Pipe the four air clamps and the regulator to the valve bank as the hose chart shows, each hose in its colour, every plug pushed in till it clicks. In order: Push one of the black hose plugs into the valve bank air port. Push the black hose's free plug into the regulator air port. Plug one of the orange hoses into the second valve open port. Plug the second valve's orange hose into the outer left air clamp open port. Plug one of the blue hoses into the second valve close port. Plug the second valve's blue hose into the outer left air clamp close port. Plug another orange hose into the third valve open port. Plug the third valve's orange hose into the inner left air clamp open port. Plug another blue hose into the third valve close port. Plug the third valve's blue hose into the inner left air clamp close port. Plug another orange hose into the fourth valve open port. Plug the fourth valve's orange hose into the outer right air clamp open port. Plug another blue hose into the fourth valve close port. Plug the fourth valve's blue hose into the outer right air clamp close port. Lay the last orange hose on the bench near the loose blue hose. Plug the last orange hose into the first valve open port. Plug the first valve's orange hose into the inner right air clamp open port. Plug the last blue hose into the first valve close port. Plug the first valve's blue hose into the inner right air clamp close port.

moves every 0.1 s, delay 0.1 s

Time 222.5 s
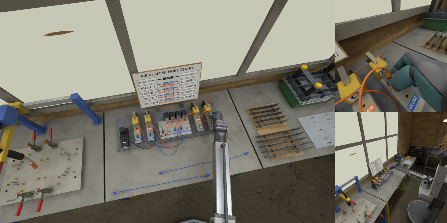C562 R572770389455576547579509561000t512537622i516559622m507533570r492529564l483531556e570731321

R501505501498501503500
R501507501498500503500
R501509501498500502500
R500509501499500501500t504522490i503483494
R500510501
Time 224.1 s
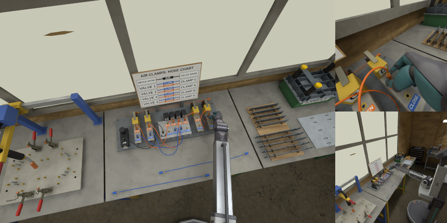C562 R572772389452576545578513561000t513534622i517562622m507533570r492529564l483531556e571732323

Rt502494499m500501505l500499506
R501499500t501497500i499502500m500502510r499502508l500500509
R502495498i499498500m500502507l500500505
R505490494500499500500t500501500i500497500m500503505r500501504l500500505
R511484490500497498500t500501500i500499500m500501506r500501503l500500505
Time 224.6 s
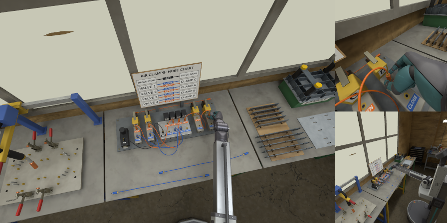C562 R573770388452576545578513561006t515529622i515565622m507535581r491530574l482531564e572730321

R517479488499494496500m499501506r500501503
R522475486499490493500r500501503
R526475486499486491500l500501502
R527474485498484489500
R524473486498484490500
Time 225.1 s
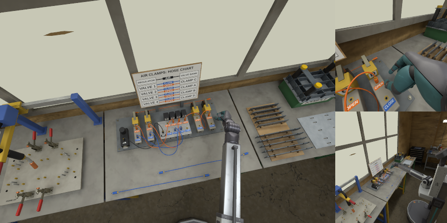C562 R585758380456583534566505575006t515530622i516565622m506536587r492531578l482531569e585718316

R514467485499485493500l500501501
R503463484500488497500l500501501
R488464479500490500500
R476471474500490502500
R466484468500491503500
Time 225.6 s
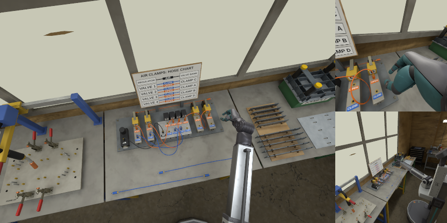C562 R583740369454586523548502588006t515530622i516565622m506536587r492531578l482532570e588702307

R461495464500491503500
R458501462501491503500
R459502462500491503500
R459502462500491503500
R459502462500491503500
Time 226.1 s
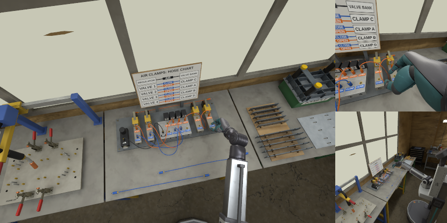C562 R560739349447583517533502594006t515530622i516565622m506536587r492531578l482532570e575703289

R459504462500491503500
R458505462500491504500
R459508463500491504500
R460511463500491503500
R460514463500491503500
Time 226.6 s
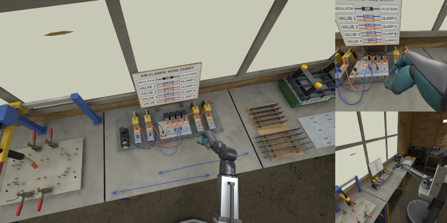C562 R538742329441580509517502598006t515530622i516565622m506536587r492531578l482532570e562707272

R460516464499491503500
R461518465499491503500
R461519465500491503500
R461519464500491503500
R462520464500491503500
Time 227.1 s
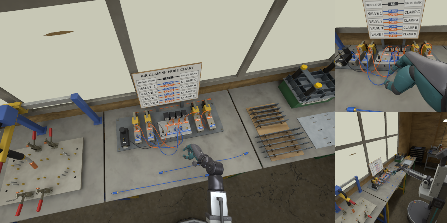C562 R516751310437577499501502600006t515530622i516565622m506536587r492531578l482532570e549716257

R462521465500491503500
R464524467500491503500
R469529472500492503500
R474533477500492502500
R480536482500493502500
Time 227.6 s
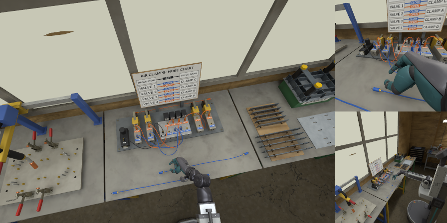C562 R497765293434575490485500599006t515530622i516565622m506536587r492531578l482532570e539729247

R485535486500494502500
R490527491
R493517495499498501500
R497508498
R500503500500499500500
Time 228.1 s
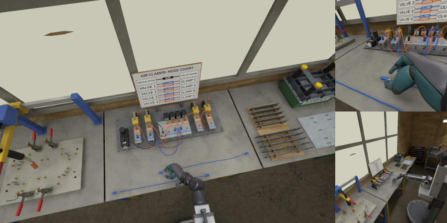C562 R491777289433573486479500598006t515530622i516565622m506536587r492531578l482532570e536739245

hold
hold
hold
hold
hold
hold
R501500501
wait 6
R496504503
R491509504500501500500
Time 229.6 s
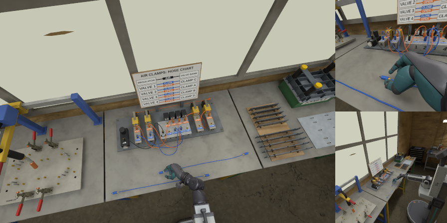C562 R492778289433573486479500598006t515530622i516565622m506536587r492531578l482532570e536740245

R487514506
R485516506500501500500
R489516505
R496514503
R500511501
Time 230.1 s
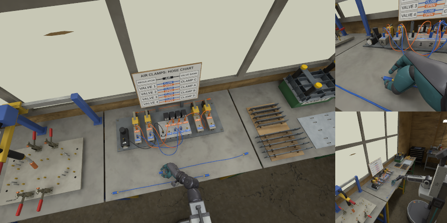C562 R485785291433573486480500598006t515530622i516565622m506536587r492531578l482532570e531746248

R501508500
R501506500
R500505501
R499505501
Rt498505499i500499500m500500499
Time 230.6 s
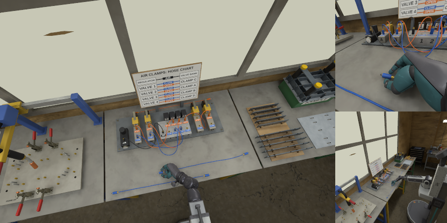C562 R486788291433573487480500598005t517530621i516564622m506536587r492531578l482532570e531748248

R499504501t499512496i501491498m501498496r500499496l501500497
Rt500520493i502483496l502499496
Rt500515494m500498496r500499496
Rt500508497i501489497m500498496r500499496l502500496
R499504500499500499500t500510497i501487496m500498496r500499496l501499496
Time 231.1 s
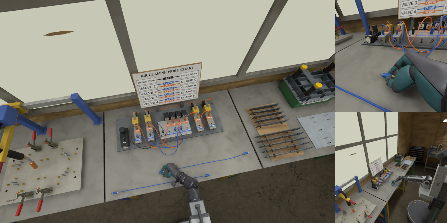C562 R486788292433573487480499598000t517539619i516562622m506534582r492530574l483531566e531748248

Rt500511497i502486496m500499496r500499496l501499496
Rm500499496r500499496l501499496
Rm500499496r500499496
Rm500499496r500499496l501500498
R499503500m500499496r500499496l500501498
